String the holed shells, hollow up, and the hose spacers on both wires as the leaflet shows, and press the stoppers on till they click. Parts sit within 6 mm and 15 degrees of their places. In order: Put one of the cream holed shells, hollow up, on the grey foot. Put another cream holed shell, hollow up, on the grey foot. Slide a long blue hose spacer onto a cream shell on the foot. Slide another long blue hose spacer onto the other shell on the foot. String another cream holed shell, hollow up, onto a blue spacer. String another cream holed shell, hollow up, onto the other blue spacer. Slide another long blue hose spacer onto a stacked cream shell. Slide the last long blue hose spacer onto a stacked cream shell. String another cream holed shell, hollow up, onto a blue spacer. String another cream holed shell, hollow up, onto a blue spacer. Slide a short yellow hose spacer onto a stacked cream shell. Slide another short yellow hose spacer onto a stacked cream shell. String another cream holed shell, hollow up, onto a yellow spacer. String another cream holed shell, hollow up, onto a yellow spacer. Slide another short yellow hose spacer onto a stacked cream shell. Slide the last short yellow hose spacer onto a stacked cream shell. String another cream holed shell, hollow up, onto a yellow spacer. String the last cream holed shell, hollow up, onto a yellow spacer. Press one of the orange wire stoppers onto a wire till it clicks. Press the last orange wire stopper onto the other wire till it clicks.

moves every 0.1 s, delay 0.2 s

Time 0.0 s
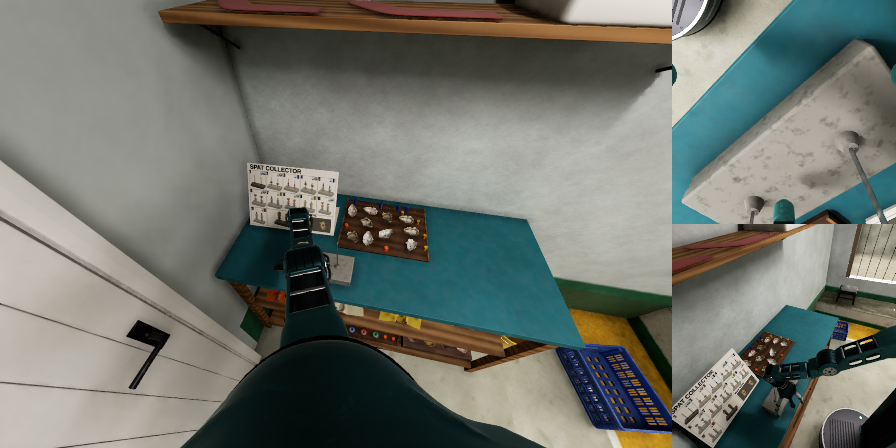C550 R476695353500600500490500599148t500416653i573542653m427542653e488612312

hold
R493500499500501501500t500505500i496498500m504498500
R483499496500503501500i495497500m505497500
R471497494499505502500t500510500i492495500m508495500
R462496491499507503500t500510500i490495500m510494500
R456491493500506503500t500509500i491495500m509495500
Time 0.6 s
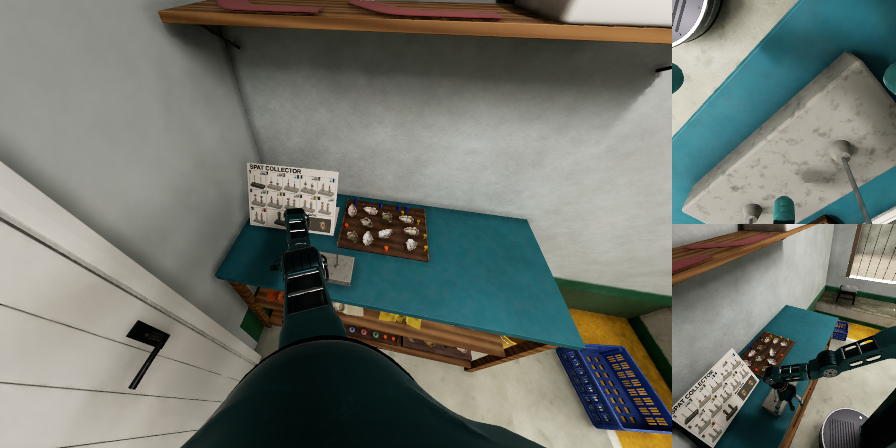C550 R471695352499600500493500600141t500421653i568539653m432539653e487613311

R453487496501504503500t500506500i491495500m509495500
R460479510505496503500t500505500i491495500m509495500
R476474524510487501500t500505500i491495500m509495500
R490471533513480499500t500507500i492495500m508495500
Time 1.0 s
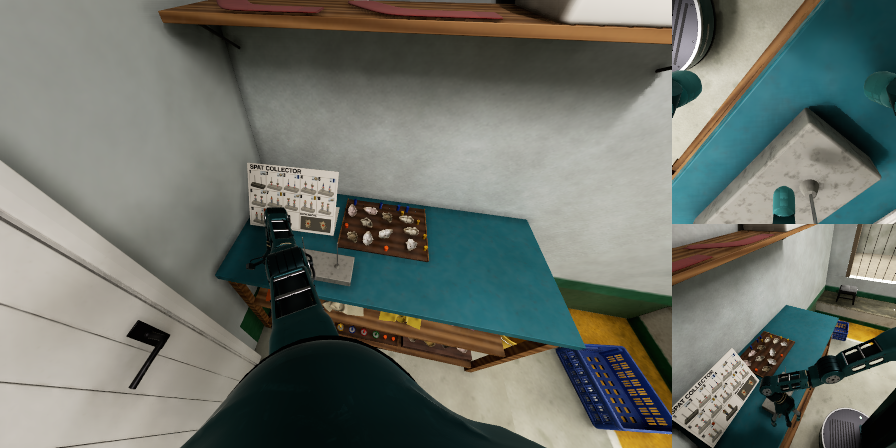C550 R452690350495600501499499600115t500432653i556533653m444533653e479611310

R499472533512477498500t500508500i496498500m504498500
R502473530511476496500t500508500i497498500m503498500
R503473526510476494500t500499500i496498500m504498500
R502473523508476493500t500506500i485491498m515491498
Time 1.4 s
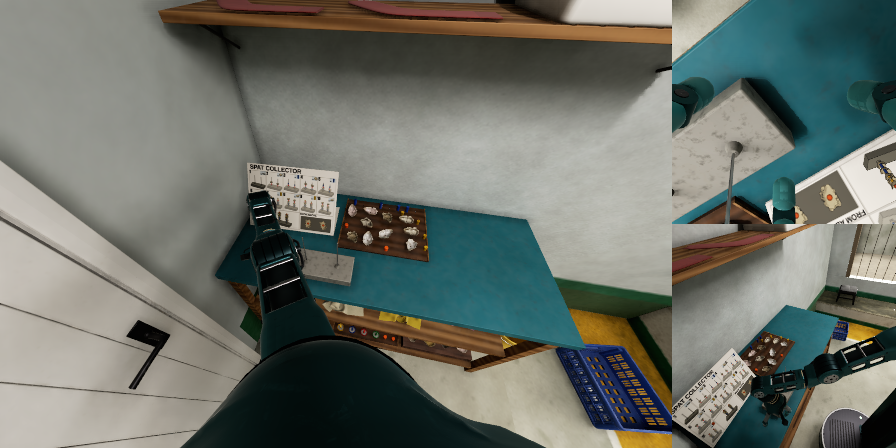C550 R448680362494599515474484595098t500440653i548528653m452528653e473603312

R501473519506476493500t500502500i500500499m500500499
R500474516504475492500i501500500m499500500
R501476513502475491500t500501500i507504501m493504501
R502476511501475491500
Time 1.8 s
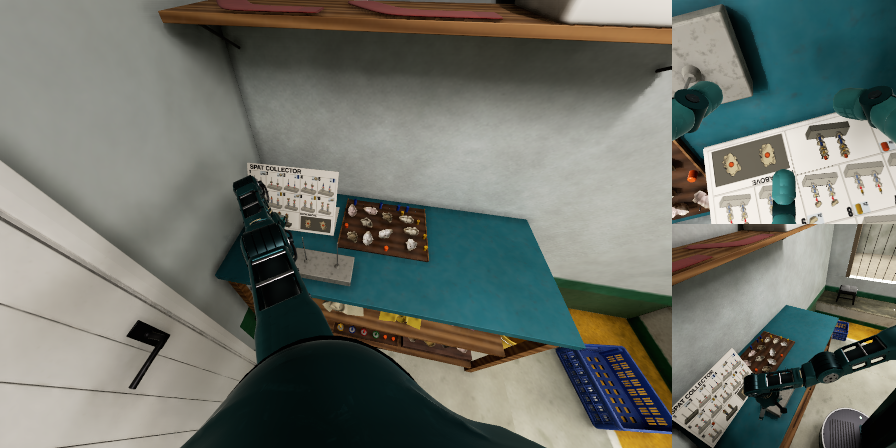C550 R449668373495597525440477577081t500445653i540523652m461523652e470597314

R503477508499475491500
R508480505497476490500
R515482504494476490500
R527487503491478491500
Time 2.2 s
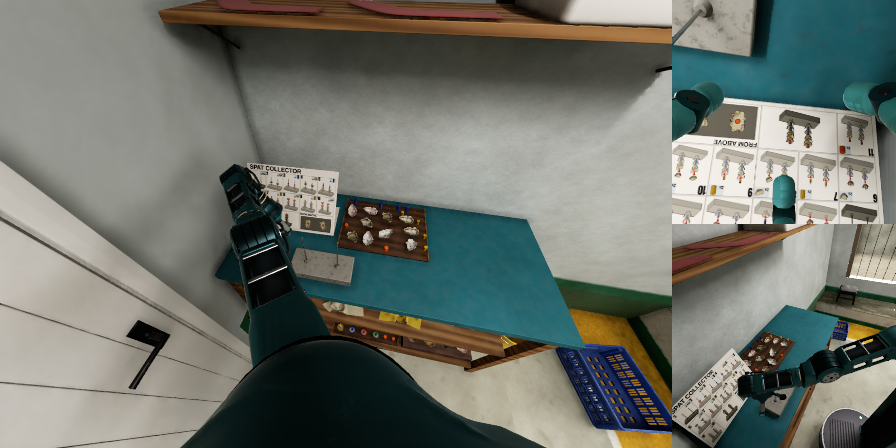C550 R450656378498597524411488545090t500446653i546527653m454527653e466591314

R539490503489481491500
R548495502488485493500
R553497502488489495500
R554500500489492497500
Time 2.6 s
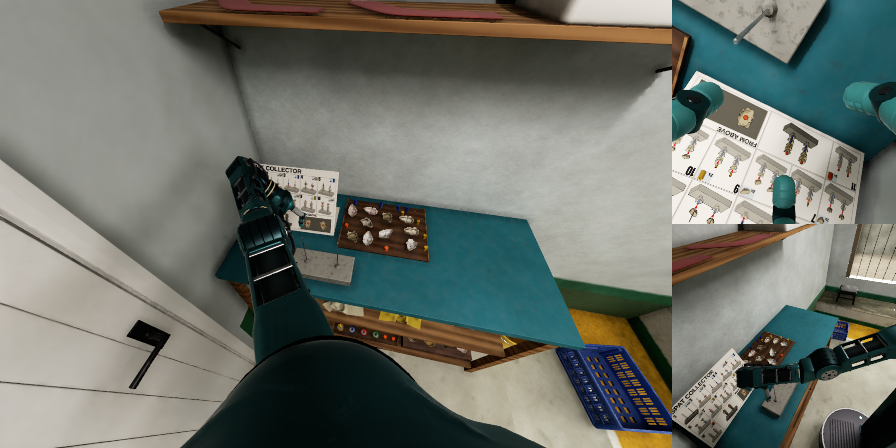C550 R463651379506599510401504516090t500446653i546527653m454527653e469592316

R554500499491495498500
R554500498492498499500
R554499497493499500500
R554499496494500500500
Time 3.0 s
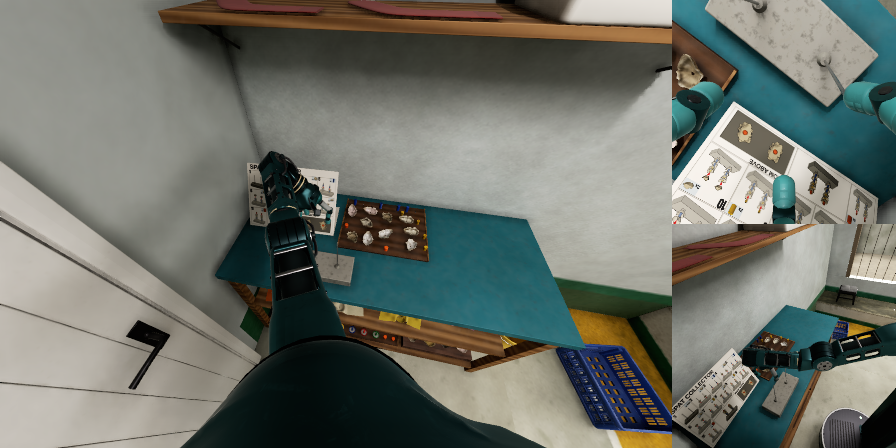C550 R487651379509599496401510504090t500446653i546527653m454527653e481596318

R554499495495501500500
R553498494496502501500
R554498492496502502500
R553497490497502502500
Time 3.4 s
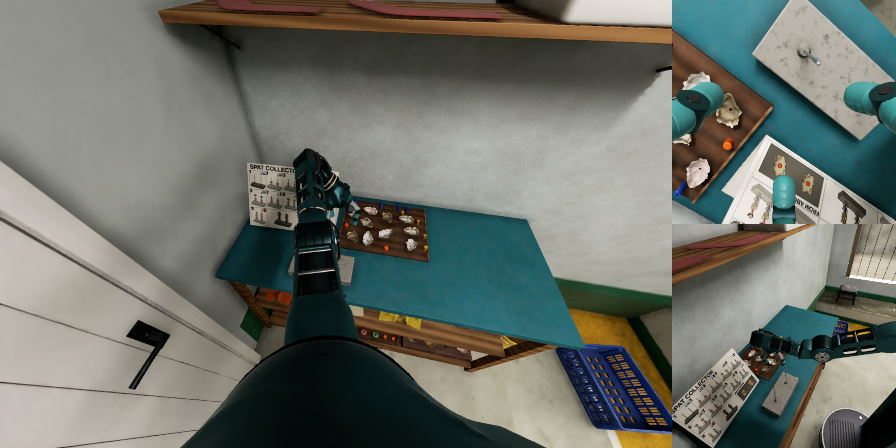C550 R510650377509599487400509504090t500446653i546527653m454527653e494600320

R553496489499503502500
R553495488500504502500
R552494486501504502500
R551492485502504501500
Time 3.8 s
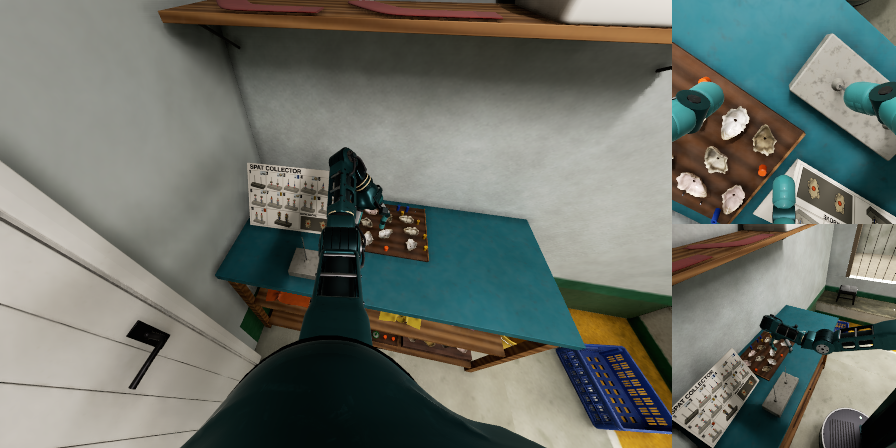C550 R530649373505599484400506507090t500446653i546527653m454527653e507603319

R551492484503504501500
R550490483504504501500
R549489482505505501500
R544489483506505500500
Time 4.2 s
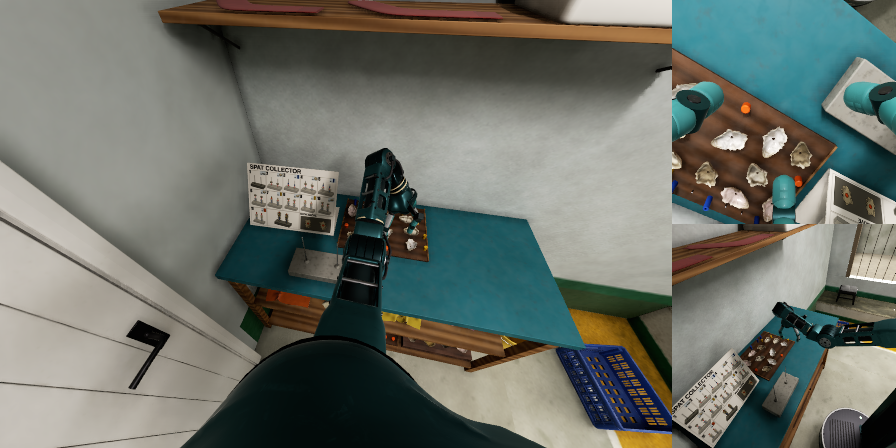C550 R555645367501599487401502514090t500446653i546527653m454527653e521606315

R539488485506504500500
R532489487506503499500
R525490489505503499500
R515494493503502499500
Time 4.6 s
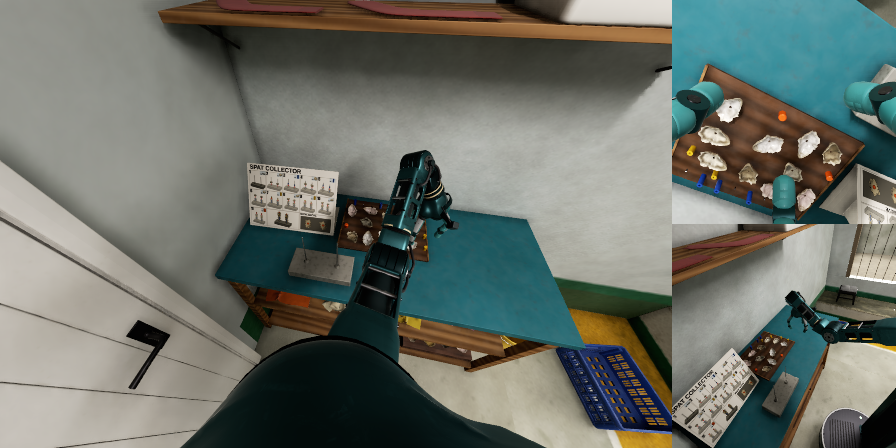C550 R574640360499600496402500520090t500446653i546527653m454527653e532608311

R506497498
hold
R500500500
hold
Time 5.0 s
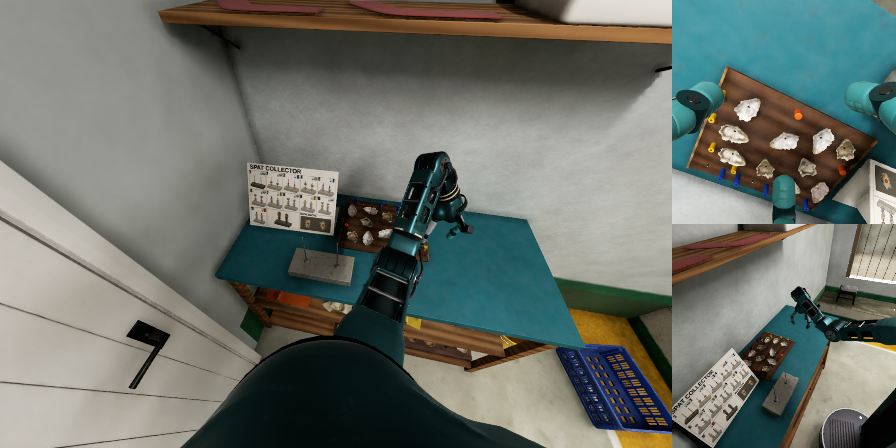C550 R579638358500600500403500522090t500446653i546527653m454527653e536609308

B500500497
B500500490
B500500479
B500500468
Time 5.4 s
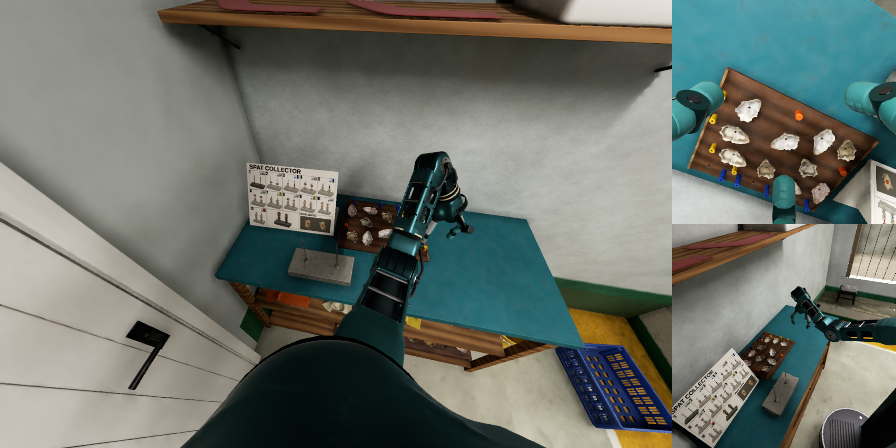C550 R580638358500600500403500522090t500446653i546527653m454527653e536609308

R501500499 B500500458
B500500449
B500500441
R501500499 B500500434
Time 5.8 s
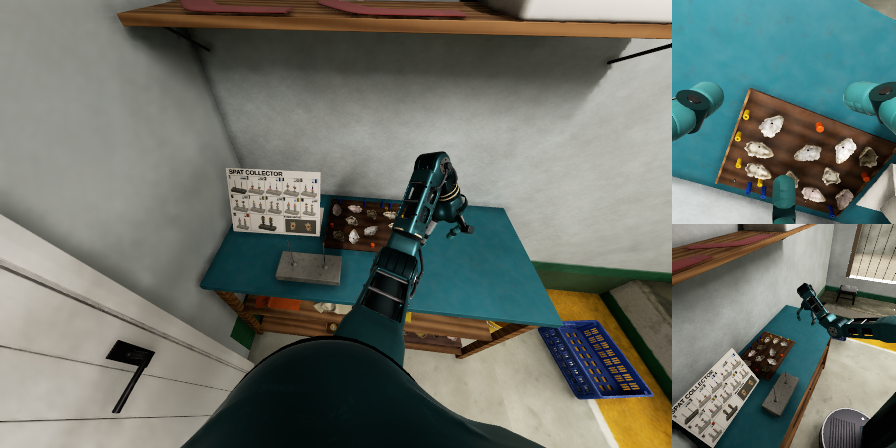C550 R580638357500600500403501522090t500446653i546527653m454527653e535609309

B500500429
B500500425
B500500421
B500500420
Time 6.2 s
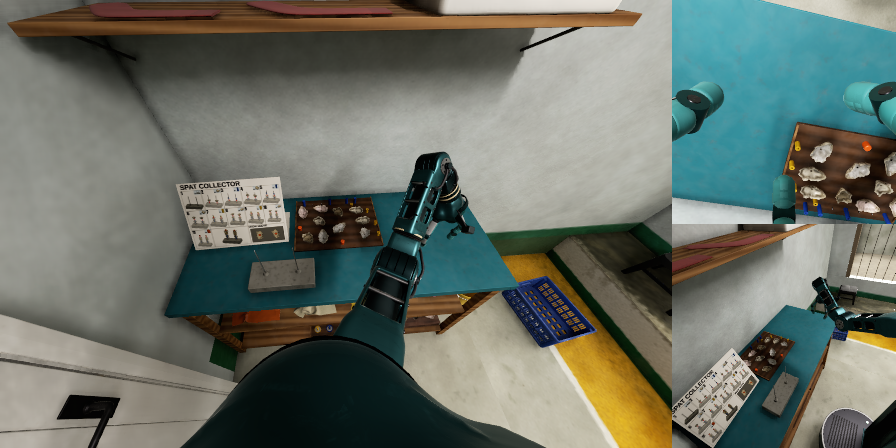C550 R580638357500600500403500522090t500446653i546527653m454527653e534609309

B500500419
B500500421
B500500423
R500499500 B500500427
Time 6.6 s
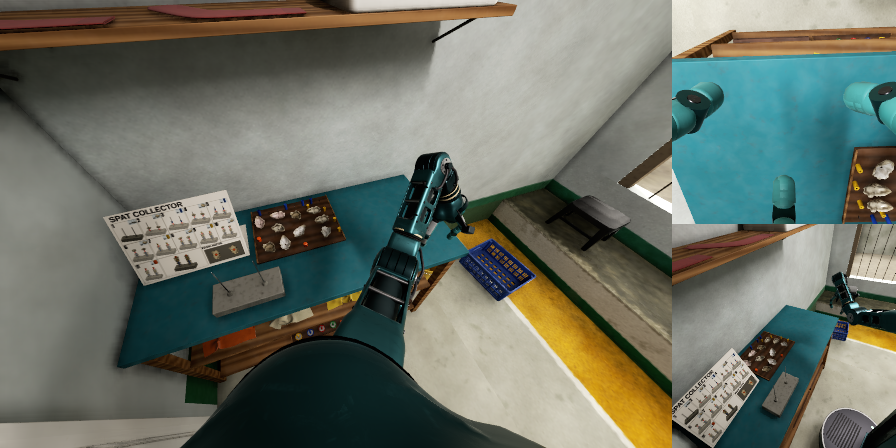C550 R580638357500600500403500522090t500446653i546527653m454527653e536609308

B500500432
B500500439
R499500500 B500500446
B500500455
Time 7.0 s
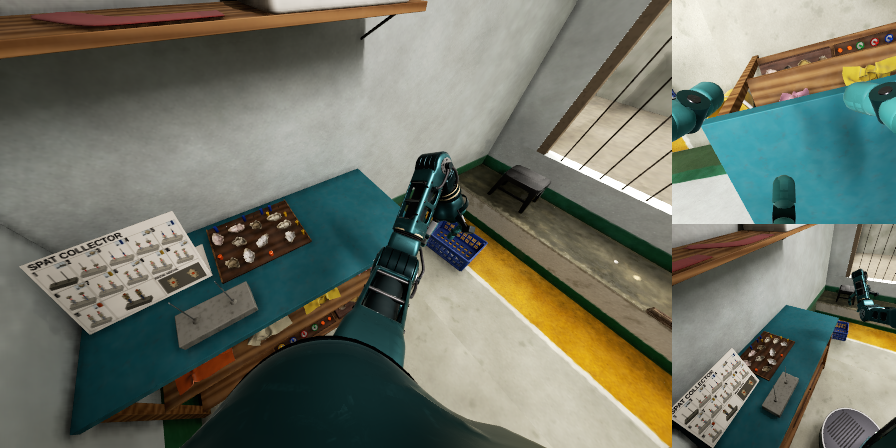C550 R580638357500600500403500522090t500446653i546527653m454527653e534609309

B500500465
R498500501 B500500475
B500500485
R498500501 B502500494
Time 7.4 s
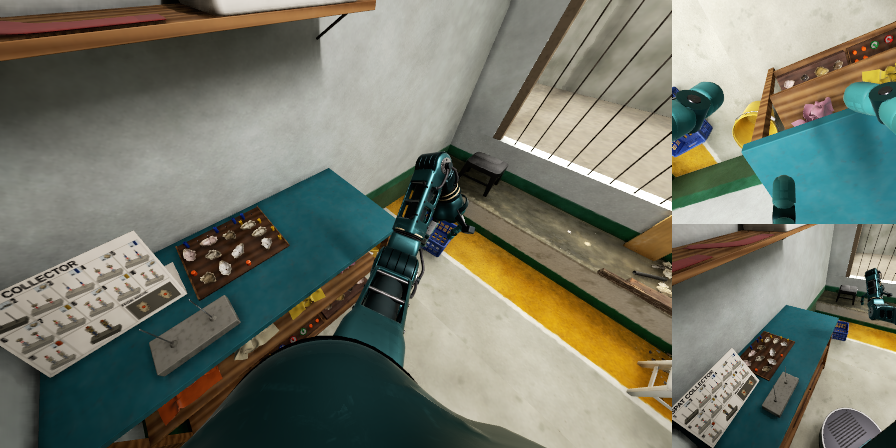C550 R580638357500600500403500522090t500446653i546527653m454527653e535609309

B511500500
B526500501
B541500501
B551500501
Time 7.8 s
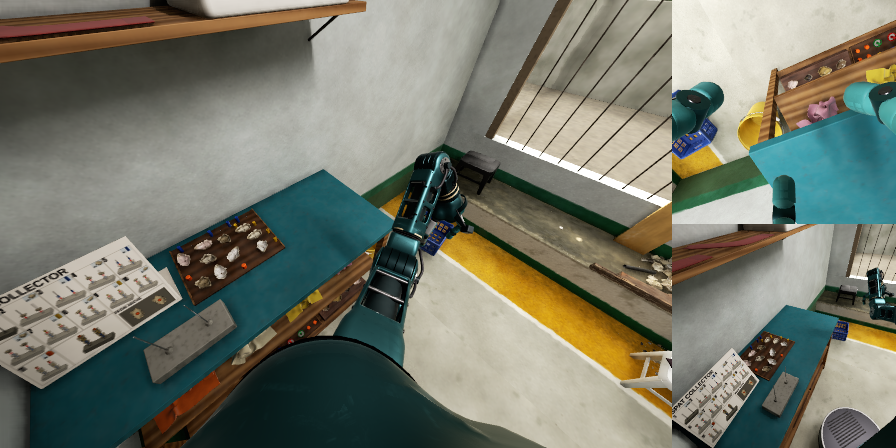C550 R579638358500600500403500522090t500446653i546527653m454527653e536609309

B555500501
B553500501
B546500501
B534500501
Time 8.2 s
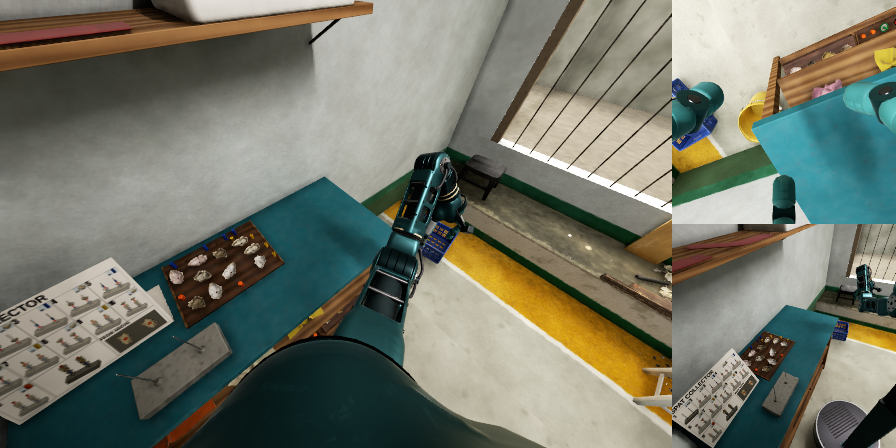C550 R579639357500600499403500522090t500446653i546527653m454527653e537609304

B518500500
hold
hold
hold
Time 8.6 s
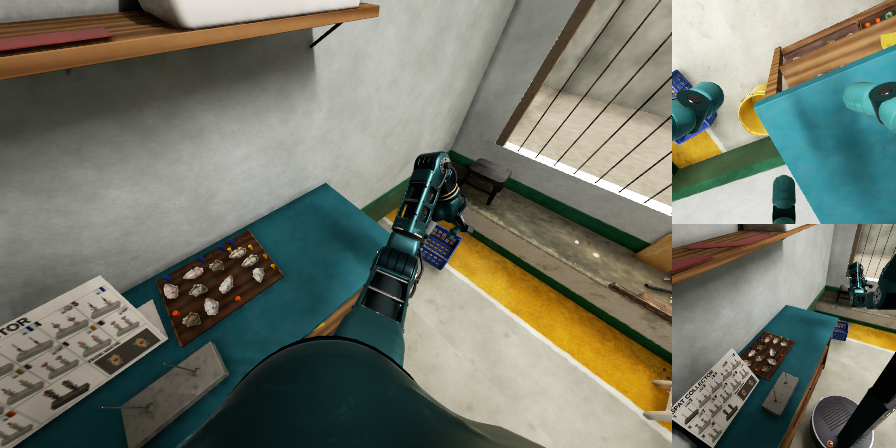C550 R580639357500600499403501522090t500446653i546527653m454527653e536609307

hold
hold
hold
B501500505
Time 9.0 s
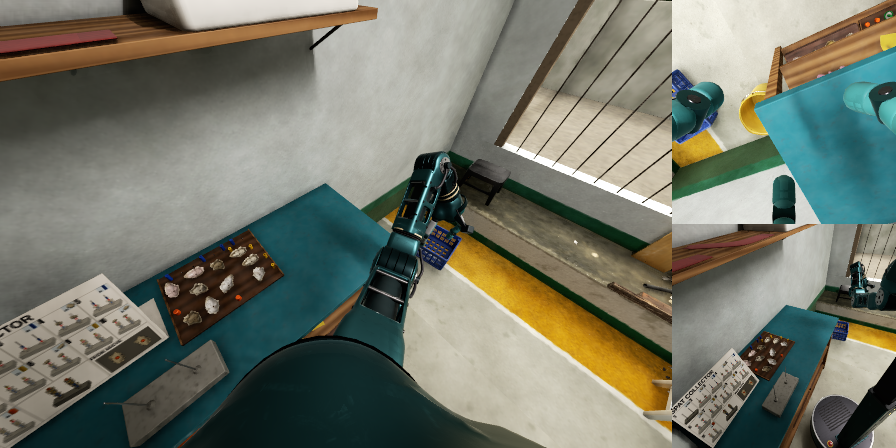C550 R579638358500600500403500522090t500446653i546527653m454527653e536609309

B505500517
B509500533
R498500502 B513501548
B516501560
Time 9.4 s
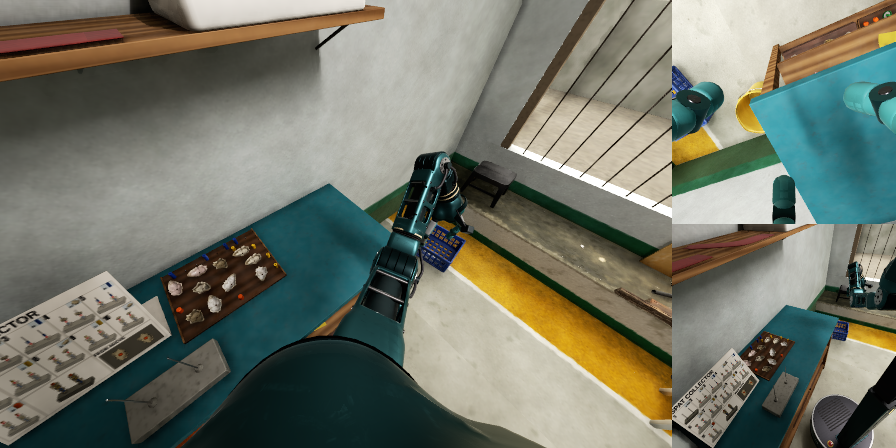C550 R579638358500600500403500522090t500446653i546527653m454527653e537609308

R497501504 B519501568
B519501569
B518501568
B517501563
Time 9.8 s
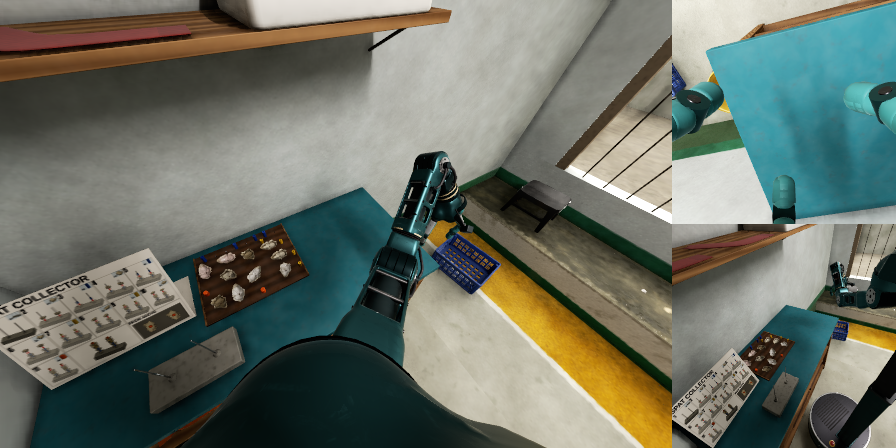C550 R579638358500600500403500522090t500446653i546527653m454527653e538609306

B515501553
B511501538
B506500522
R502500498
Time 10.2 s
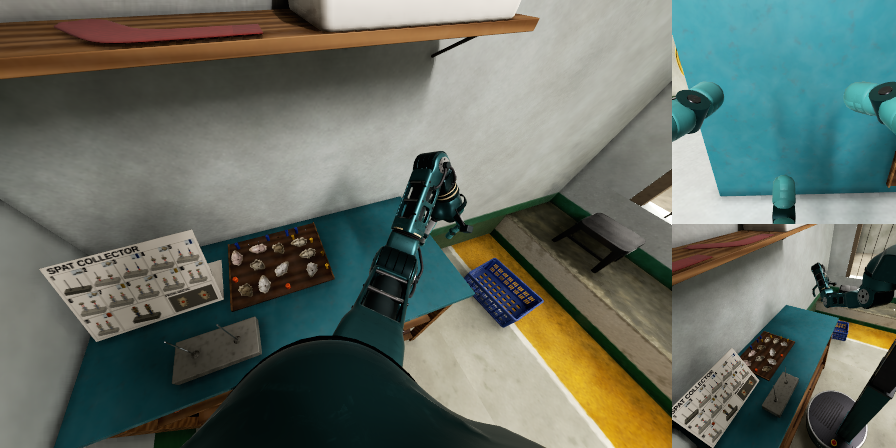C550 R579638358500600499403501522090t500446653i546527653m454527653e538609307

R503499496
hold
hold
hold
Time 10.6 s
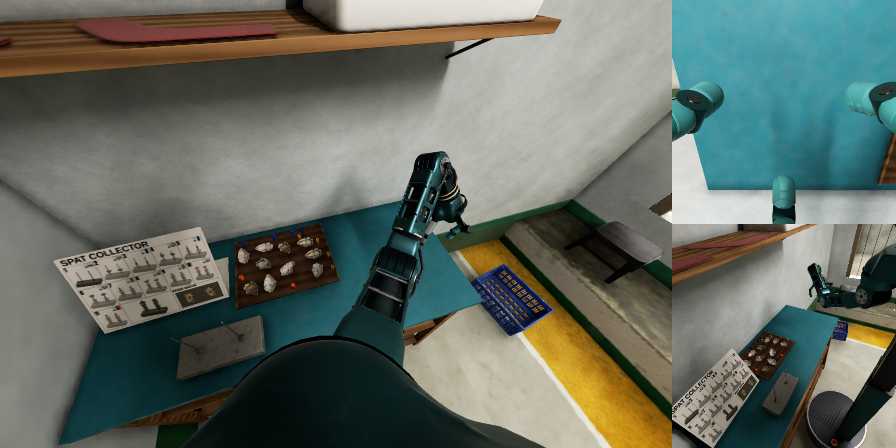C550 R580638358500600500403500522090t500446653i546527653m454527653e536609309

hold
R485500499503498498500
R470500496506497497500
R457503494508495495500
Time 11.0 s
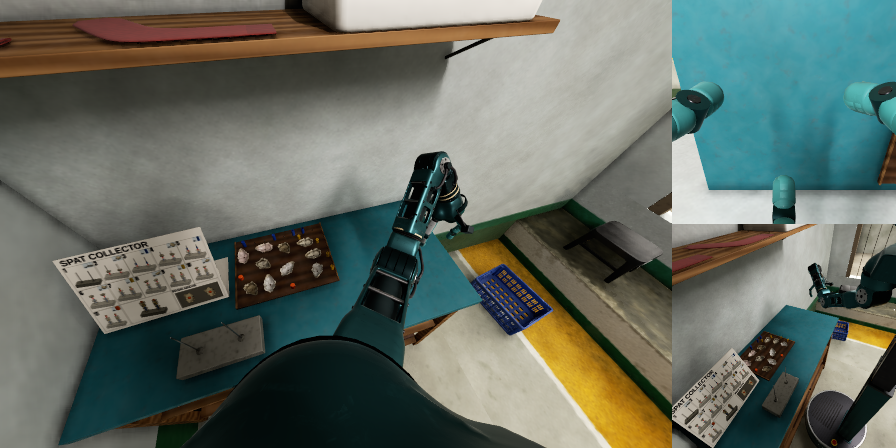C550 R580638358500600500403500522090t500446653i546527653m454527653e536609308

R450507493510494494500
R446512494510493496500
R446515495508492497500t500502500i499499500m501499500
R447517495505492499500t500504499i496497499m505497499
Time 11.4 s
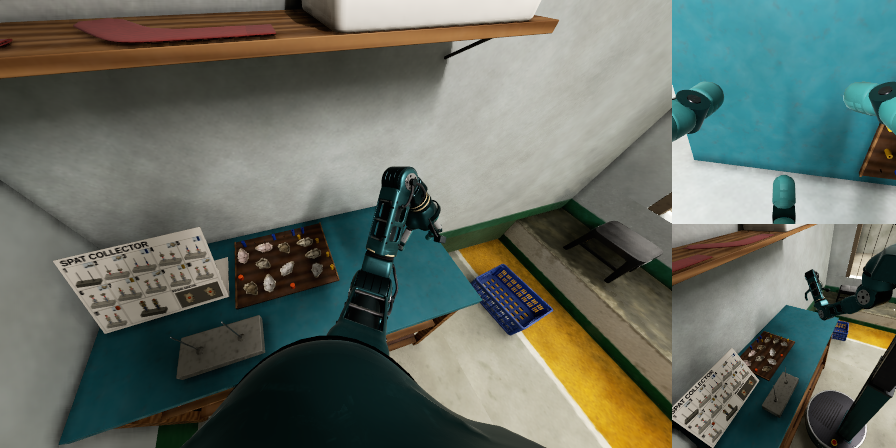C550 R560640356508599514401506515090t500446653i546527653m454527653e525623302

R447518494503491500500t500502500i498499500m502499500
R447518494502491501500t500503500i496498500m503498500
R447518495501491501500t500510499i489494499m511494499
R447519495500490501500t500505500i496498500m504498500
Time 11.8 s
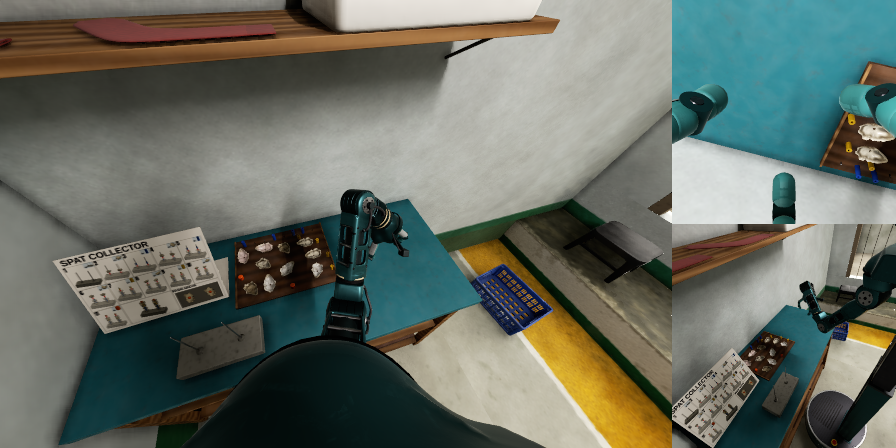C550 R537647353507597523400507503084t500449653i544525652m457525652e511634292

R448519495499489501500t500507499i492495499m508495499
R448519496498489502500t500501500i499500500m501500500
R448519496497489502500t500504499i494497499m506497499
R448519495495489501500t500511498i487492497m513492497
